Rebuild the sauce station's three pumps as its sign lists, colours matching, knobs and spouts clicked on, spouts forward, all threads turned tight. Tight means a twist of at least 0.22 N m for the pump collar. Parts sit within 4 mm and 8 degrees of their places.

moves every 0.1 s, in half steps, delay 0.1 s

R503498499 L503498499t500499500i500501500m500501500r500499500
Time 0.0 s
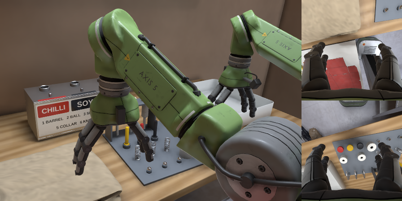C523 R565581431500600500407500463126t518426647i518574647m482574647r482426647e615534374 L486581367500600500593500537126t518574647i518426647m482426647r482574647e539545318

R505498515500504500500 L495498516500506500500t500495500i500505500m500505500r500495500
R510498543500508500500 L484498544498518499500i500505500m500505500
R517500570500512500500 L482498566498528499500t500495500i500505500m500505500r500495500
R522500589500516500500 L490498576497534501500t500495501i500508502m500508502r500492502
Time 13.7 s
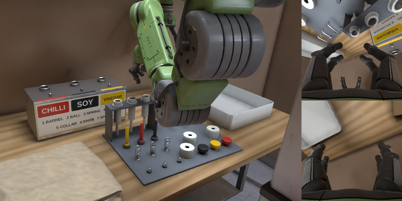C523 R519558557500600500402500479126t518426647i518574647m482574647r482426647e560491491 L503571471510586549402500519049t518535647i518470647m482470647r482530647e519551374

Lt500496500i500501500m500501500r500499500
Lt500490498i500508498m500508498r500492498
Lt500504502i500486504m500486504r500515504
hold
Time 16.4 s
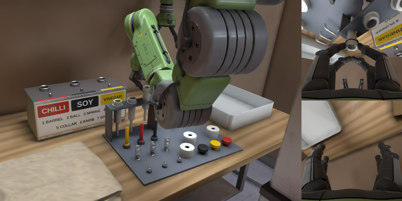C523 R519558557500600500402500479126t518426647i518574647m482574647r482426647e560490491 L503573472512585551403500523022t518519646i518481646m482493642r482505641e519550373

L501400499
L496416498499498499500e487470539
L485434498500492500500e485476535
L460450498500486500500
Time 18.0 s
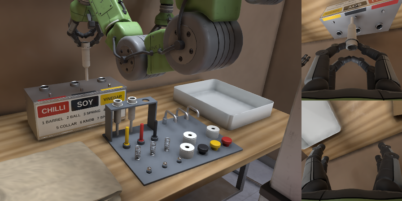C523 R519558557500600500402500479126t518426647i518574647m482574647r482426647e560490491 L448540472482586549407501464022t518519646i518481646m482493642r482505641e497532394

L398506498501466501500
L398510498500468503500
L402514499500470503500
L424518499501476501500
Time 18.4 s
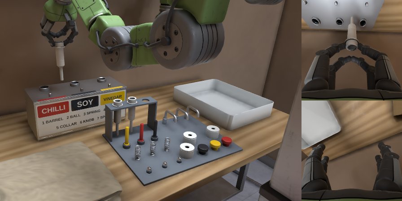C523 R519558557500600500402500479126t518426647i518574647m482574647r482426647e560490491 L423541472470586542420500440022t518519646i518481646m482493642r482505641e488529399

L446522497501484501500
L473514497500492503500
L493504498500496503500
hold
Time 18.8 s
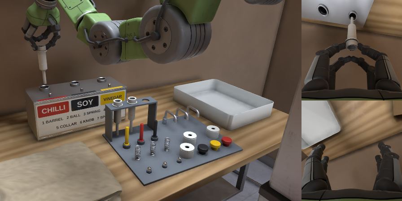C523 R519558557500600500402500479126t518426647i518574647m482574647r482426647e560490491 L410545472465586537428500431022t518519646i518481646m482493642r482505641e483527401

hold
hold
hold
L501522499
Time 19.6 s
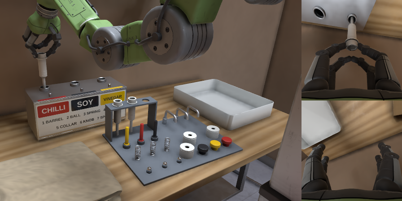C523 R519558557500600500402500479126t518426647i518574647m482574647r482426647e560490491 L410553472463586536428499430022t518519646i518481646m482493642r482505641e484530400

L503540497
L503536497
L503538497
L503546500
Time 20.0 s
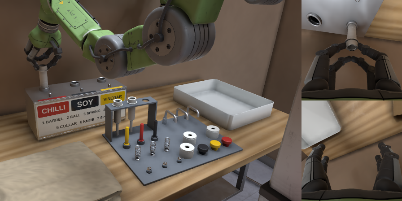C523 R519558557500600500402500479126t518426647i518574647m482574647r482426647e560490491 L410563472463586536428499430022t518519646i518481646m482493642r482505641e486534399

L501556499
L501554499
L503544497
L503526497
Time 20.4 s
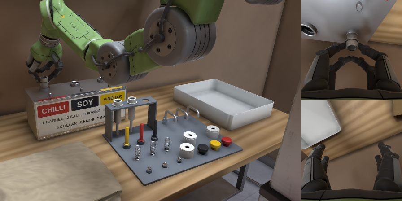C523 R519558557500600500402500479126t518426647i518574647m482574647r482426647e560490491 L410574472463586536428499430022t518519646i518481646m482493642r482505641e488537397

hold
hold
hold
L501498499t500487496i500518494m500507497r500493497
Lt500496499i500506498m500503499r500498499
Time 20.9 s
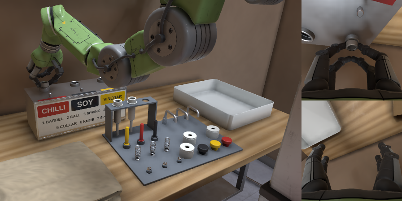C523 R519558557500600500402500479126t518426647i518574647m482574647r482426647e560490491 L410577472463585537428499430023t518519646i518480646m482493642r482505641e488538397

Lt500501500i500499500m500499500r500501500
Li500499500m500499500r500501500
Lt500502500i500499500m500498500r500502500
Lt500502500i500498500m500498500r500502500
Lt500506500i500494500m500492501r500508501
Lt500507500i500492500m500485503r500516503
Lt500504500i500495500m500485503r500516504
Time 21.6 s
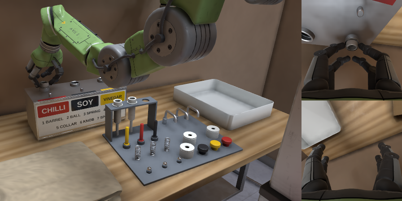C523 R519558557500600500402500479126t518426647i518574647m482574647r482426647e560490491 L410577472463586537428499430031t518523647i518477646m482489643r482509642e488538397

Lt500502500m500488503r500513503
L503496497r500508502
L503494497
hold
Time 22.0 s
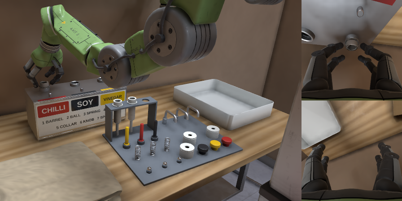C523 R519558557500600500402500479126t518426647i518574647m482574647r482426647e560490491 L410577472463585537428499430040t518528647i518472646m482474646r482525646e488538397

Lm500499500
Lm500499500
hold
Re499496501 L501486499e494502505
L503462497
L514446498
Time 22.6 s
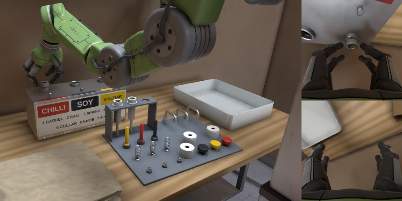C523 R519558557500600500402500479126t518426647i518574647m482574647r482426647e560489491 L410576472463585537428499430040t518528647i518472646m482473646r482527646e488539397

L534446496
L561456493500498500500
L588464490500496500500
L607474487
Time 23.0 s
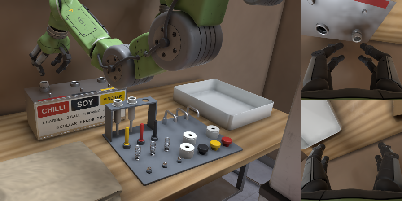C523 R519558557500600500402500479126t518426647i518574647m482574647r482426647e560489491 L419565471462585537429499430040t518528647i518472646m482472646r482527646e491538396

L614484486500496500500
L614492486
L615498487500496497500
L615502487500496497500
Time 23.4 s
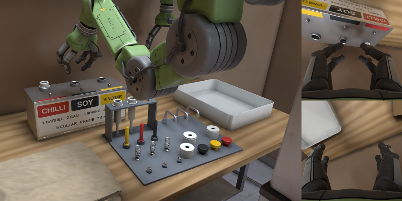C523 R519558557500600500402500479126t518426647i518574647m482574647r482426647e560489491 L439562469461585536431499428040t518528647i518472646m482472646r482527646e504542390

L614508486
L614514486499496499500
L614518486
L613526487500496497500
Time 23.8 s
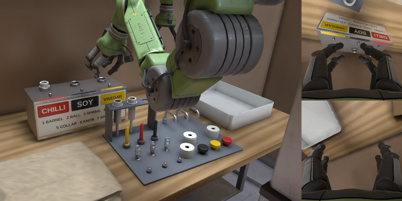C523 R519558557500600500402500479126t518426647i518574647m482574647r482426647e560489491 L465564466460585535433499426040t518528647i518472646m482472646r482527646e515545381

L607534487
L588542490500498500500
L560548492500498500500
L533540495
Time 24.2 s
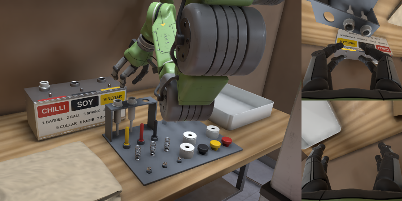C523 R519558557500600500402500479126t518426647i518574647m482574647r482426647e560489491 L485571464460585534435499424040t518528647i518472646m482472646r482527646e521547373

L513520496
hold
hold
hold
L501516499
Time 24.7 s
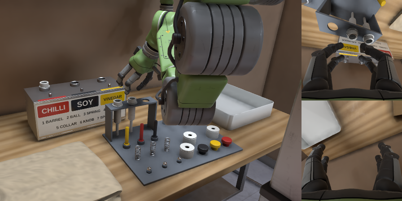C523 R519558557500600500402500479126t518426647i518574647m482574647r482426647e560489491 L488575464460585534435500424040t518528647i518472646m482472646r482527646e521548370

L500534500t500497500i500502500m500502500r500498500
L499542499t500492500i500508500m500508500r500492500
L499536499t500488500i500511500m500511500r500489500
L500522497t500493500i500511500m500510500r500490500
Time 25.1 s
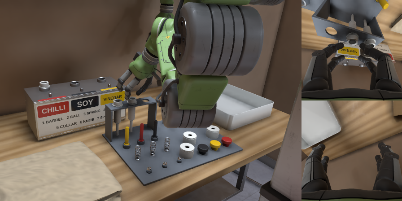C523 R519558557500600500402500479126t518426647i518574647m482574647r482426647e560489491 L488581464460585534435500424035t518525647i518474646m482475646r482525646e521549369

Lt500499500i500504500m500505500r500495500
Lt500496499i500504499m500503499r500497499
Lt500489496i500513495m500511496r500489496
Lt500482493i500522491m500519491r500481491
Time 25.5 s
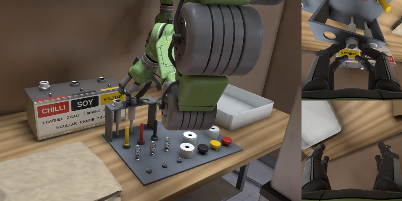C523 R519558557500600500402500479126t518426647i518574647m482574647r482426647e560489491 L488583464460585534435500424025t518521647i518479647m482483646r482516646e521550368

Lt500480492i500524490m500520491r500480491
Lt500480492i500525489
L501500499
hold
hold
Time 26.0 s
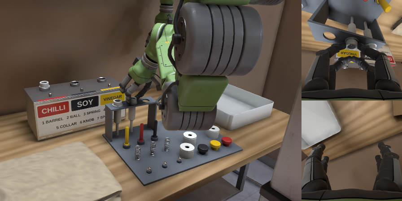C523 R519558557500600500402500479126t518426647i518574647m482574647r482426647e560489491 L487583464460585534435500424022t518518647i518480646m482494642r482505642e521550368

L501468499
L501434499
L501406499
L501394499
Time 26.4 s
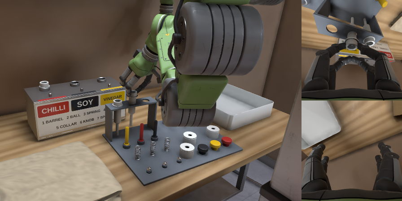C523 R519558557500600500402500479126t518426647i518574647m482574647r482426647e560489491 L488575464460585534435500424022t518518647i518480646m482494642r482505642e521548370

L500390497
L499396499
L493412501
L483430505500498500500
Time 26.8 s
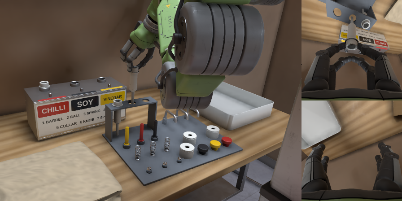C523 R519558557500600500402500479126t518426647i518574647m482574647r482426647e560489491 L488553464460585534435500424022t518518647i518480646m482494642r482505642e520542377

L460444515
L435454526500498500500
L415464534500496500500
L405472538
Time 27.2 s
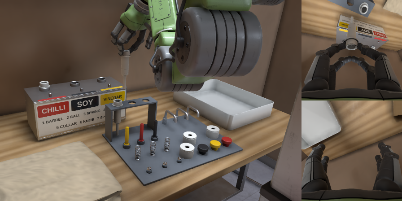C523 R519558557500600500402500479126t518426647i518574647m482574647r482426647e560489491 L478543469460585533436500423022t518518647i518480646m482494642r482505642e517536386

L402482540501496501500
L399488540501496501500
L399496540501496501500
L399500540501496501500
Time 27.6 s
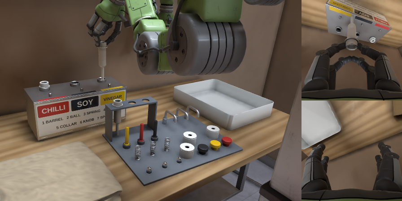C523 R519558557500600500402500479126t518426647i518574647m482574647r482426647e560489491 L459539476460586532438500422022t518518647i518480646m482494642r482505642e509531398

L402508540501496501500
L407514538
L428520527501498501500
L451524517
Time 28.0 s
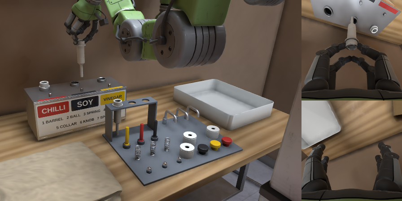C523 R519558557500600500402500479126t518426647i518574647m482574647r482426647e560489491 L437541486459586531440500420022t518518647i518480646m482494642r482505642e498526407

L477518507
hold
hold
L503498497501500501500
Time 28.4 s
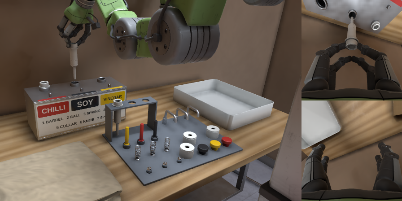C523 R519558557500600500402500479126t518426647i518574647m482574647r482426647e560489491 L432544488459586531440500420022t518518647i518480646m482494642r482505642e494525409

L501502499
L501524499
L500544497
L500558497499500501500
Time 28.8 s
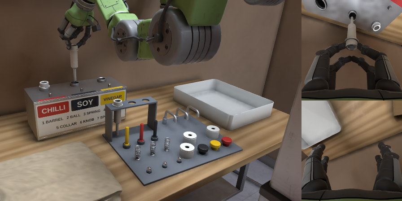C523 R519558557500600500402500479126t518426647i518574647m482574647r482426647e560489491 L432548488458585531440500420022t518518647i518480646m482494642r482505642e495526409

L502560496
L503552497500500500500
L502540496
L502536496
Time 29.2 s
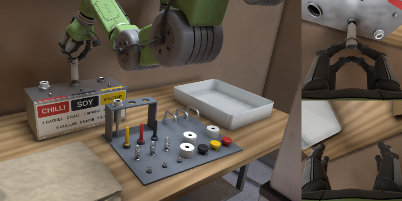C523 R519558557500600500402500479126t518426647i518574647m482574647r482426647e560489491 L432559488458585531440499420022t518518647i518480646m482494642r482505642e497531406

L501538499
L501548499
L500556497
L502556496
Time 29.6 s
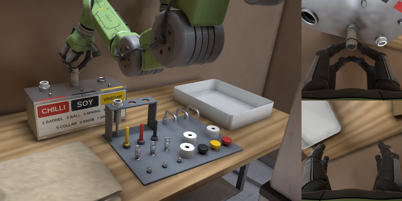C523 R519558557500600500402500479126t518426647i518574647m482574647r482426647e560489491 L432567488458585531440499420022t518518647i518480646m482494642r482505642e497534405

L501544499
L501526499
hold
hold
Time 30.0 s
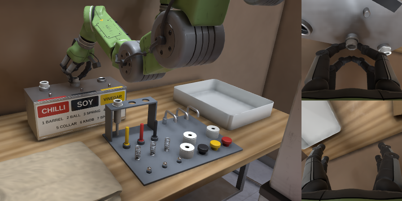C523 R519558557500600500402500479126t518426647i518574647m482574647r482426647e560489491 L432577488458585531440499420022t518518647i518480646m482494642r482505642e498537403

hold
Lt500491497i500514496m500506498r500494498
L503496497t500499500i500501500m500501500r500499500
Lt500501500i500499500m500499500r500501500
Lt500501500i500499500m500499500r500501500
L500498497t500502499i500499499m500498499r500502499
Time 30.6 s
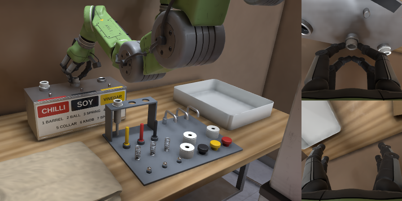C523 R519558557500600500402500479126t518426647i518574647m482574647r482426647e560489491 L432576488458585531440500420026t518520647i518478647m482493643r482507643e498537403

Lt500502500i500498500m500497500r500503500
Lt500508499i500492499m500486502r500514502
Lt500507500i500492500m500484503r500516503
Lt500505500i500495500m500485503r500515503
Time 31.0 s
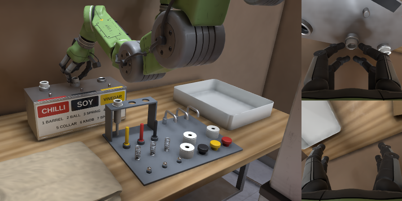C523 R519558557500600500402500479126t518426647i518574647m482574647r482426647e560489491 L432576488458585531440500420035t518525646i518474646m482485643r482514643e498537403

Li500500501m500491502r500510502
L503482497i500501500m500495501
L503456497m500497501r500503501
L513442491500504500500
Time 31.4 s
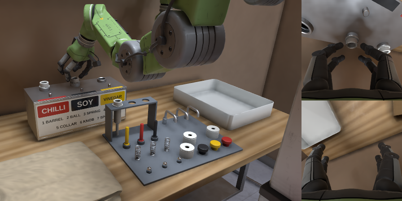C523 R519558557500600500402500479126t518426647i518574647m482574647r482426647e560489491 L432574488458585531440499420041t518528647i518472647m482474646r482527646e498537403

L529444479500508500500
L552456462500514500500
L573466447500518500500
L588480437500520500500
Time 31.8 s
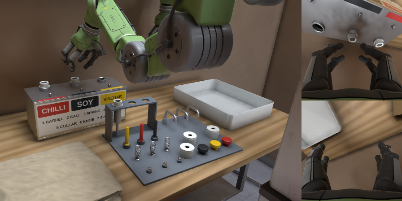C523 R519558558500600500402500479126t518426647i518574647m482574647r482426647e560489491 L440564483460585534435500424040t518528647i518472646m482472646r482528646e501537400

L594492434499520499500
L595504433499522499500
L594514434499522499500
Re499498501 L591528437500522500500e548528416
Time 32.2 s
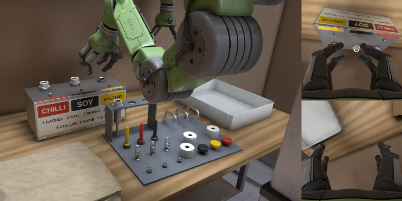C523 R519558557500600500402500479126t518426647i518574647m482574647r482426647e560489491 L457562471465585539425499433040t518528647i518472646m482472647r482528646e511542385

L585542439500522500500
L569552451500518497500
L544552468500512497500
L522540486500508500500
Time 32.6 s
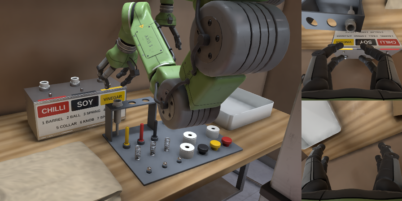C523 R519558557500600500402500479126t518426647i518574647m482574647r482426647e560489491 L474570459471585544416500445040t518528647i518472646m482472647r482528646e521547367

L507520493500504500500
hold
hold
L503502497e501486499
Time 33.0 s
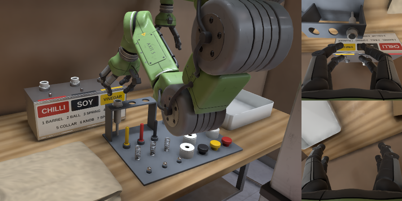C523 R519558557500600500402500479126t518426647i518574647m482574647r482426647e560489491 L476575458473585545415500448040t518528647i518472646m482472647r482528646e523548363

L503516497e502490496
L501532499t500497500i500502500m500503500r500497500e502500496
L501542499t500491500i500508500m500508500r500492500
L501536499t500488500i500512500m500512500r500488500
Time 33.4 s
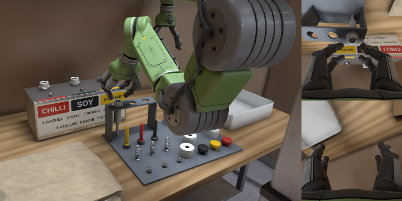C523 R519558557500600500402500479126t518426647i518574647m482574647r482426647e560489491 L477580458473585545415500448038t518527647i518473646m482474647r482526646e523547361

L501522499500500500500t500492500i500508500m500507500r500493500
L500508497t500496498i500505498m500505498r500495498
Lt500490496i500513495m500511495r500489495
L503502497t500484493i500522490m500519491r500481491
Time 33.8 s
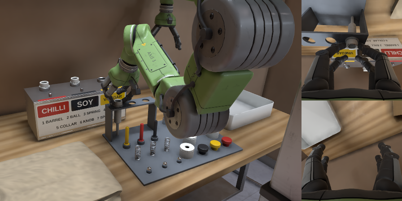C523 R519558557500600500402500479126t518426647i518574647m482574647r482426647e560488491 L476583458473585545415500448025t518520647i518479647m482483646r482518646e524548360

Lm500517492r500483492
Lt500482493i500524491m500513495r500487495
hold
hold
Lt501482493
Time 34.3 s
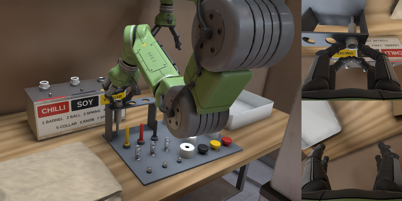C523 R519558557500600500402500479126t518426647i518574647m482574647r482426647e560489491 L477584458473585545415500448022t518519646i518481646m482494641r482506641e524548360

hold
L503494497
L503468497
L503436497
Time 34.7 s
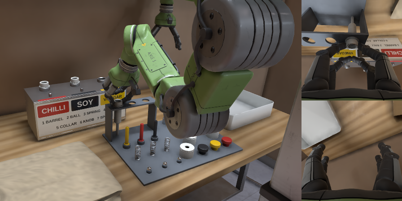C523 R519558557500600500402500479126t518426647i518574647m482574647r482426647e560489491 L477583458473585545415500448022t518519646i518481646m482494642r482506642e524548360

L501406499
L500392500
L499388501
L497390506i500525489
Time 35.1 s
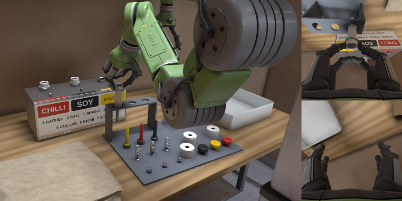C523 R519558557500600500402500479126t518426647i518574647m482574647r482426647e560489491 L477566458473585545415500448022t519519646i518480646m482494642r482506642e522544364

L490398522500502500500
L482410540500504500500
L471424561500506500500e460460590
L465436578500506500500e455460597
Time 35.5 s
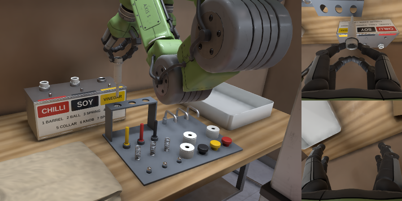C523 R519558557500600500402500479126t518426647i518574647m482574647r482426647e560489491 L475546462473585545414500449022t519519646i518480646m482494642r482506642e517536376

L460454590500504500500e454462598
L457470596500504500500
L457486598501506501500
L458498597
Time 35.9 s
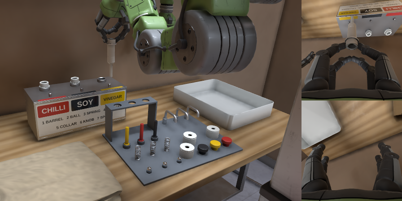C523 R519558557500600500402500479126t518426647i518574647m482574647r482426647e560488491 L468536478475586545412500452022t519519646i518480646m482494642r482506642e508528396

L460518593503504500500
L463532582503504500500
L475542555504504502500
L486544529
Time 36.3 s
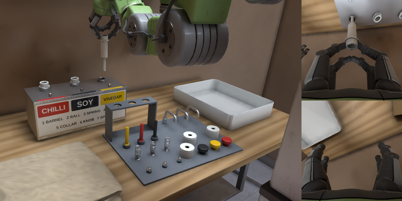C523 R519558558500600500402500479126t518426647i518574647m482574647r482426647e560488491 L458538500477586546411500455022t519519646i518480646m482494642r482506642e501522410

L495532510501502501500
hold
hold
hold
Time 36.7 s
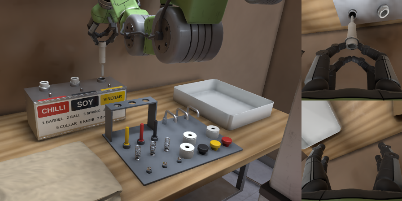C523 R519558557500600500402500479126t518426647i518574647m482574647r482426647e560488491 L456544505477586547410500457022t519519646i518480646m482494642r482506642e500524412

hold
hold
L500500497
L500500497
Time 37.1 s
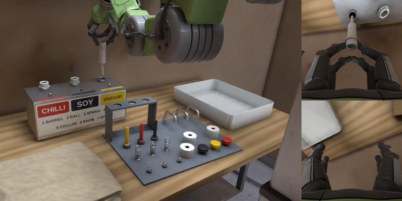C523 R519558557500600500402500479126t518426647i518574647m482574647r482426647e560488491 L456545505477585547410500457022t519519646i518480646m482494642r482506642e500524411

hold
hold
L500522497506500503500t499483494i501525489
L499546496508500503500i501525489
